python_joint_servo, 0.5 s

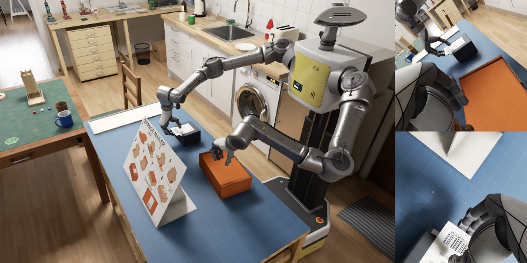R joints 64 42 -61 66 76 -86 29, 708 -289 89, -61 -6 -79, 78 7 -62, 28, tips 15 29 134, 25 74 135, 6 73 135, -12 73 132. L joints 51 42 -39 101 84 -75 -27, 646 113 169, 0 -2 -100, -14 99 -2, 30, tips 15 -27 134, 25 -74 136, 7 -74 136, -11 -74 131. Torso joints 804. Base. Camera 1137 894 992, -34 -73 -59, -90 43 -1
right.servo_j([1.114, 0.730, -1.064, 1.158, 1.322, -1.503, 0.505])
right.gripper.move(0.028)
right.move_thumb(0.015, 0.029, 0.134)
right.move_index(0.025, 0.074, 0.135)
right.move_middle(0.006, 0.073, 0.135)
right.move_ring(-0.012, 0.073, 0.132)
left.servo_j([0.893, 0.740, -0.686, 1.761, 1.473, -1.301, -0.470])
left.gripper.move(0.030)
left.move_thumb(0.015, -0.027, 0.134)
left.move_index(0.025, -0.074, 0.136)
left.move_middle(0.007, -0.074, 0.136)
left.move_ring(-0.011, -0.074, 0.131)
torso.move(0.804)
base.move(0.000, 0.000, 0.000)

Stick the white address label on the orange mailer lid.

right.servo_j([1.131, 0.707, -1.066, 1.107, 1.324, -1.504, 0.480])
right.gripper.move(0.013)
right.move_thumb(0.016, 0.034, 0.134)
right.move_index(0.025, 0.065, 0.135)
right.move_middle(0.006, 0.063, 0.135)
right.move_ring(-0.012, 0.063, 0.132)
left.servo_j([0.893, 0.741, -0.686, 1.762, 1.473, -1.301, -0.469])
